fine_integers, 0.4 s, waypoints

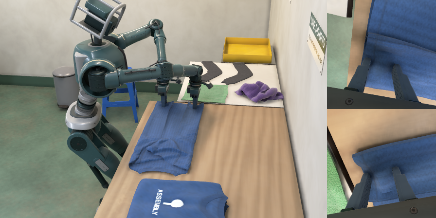R 519 91 817, -1 2 -100, -22 -98 -1, 38. L 347 128 817, 1 -1 -100, -21 -98 1, 38. Base. Camera 313 -1931 1836, 1 89 -46, 100 -3 -2
51909,9131,81676,-31063,3464,150,3812,34709,12845,81664,31176,-3327,91,3829,0,0,0

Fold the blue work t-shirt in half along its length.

51918,9131,81374,-31035,3469,254,3291,34695,12830,81379,31138,-3315,-9,3309,-14,-4,0
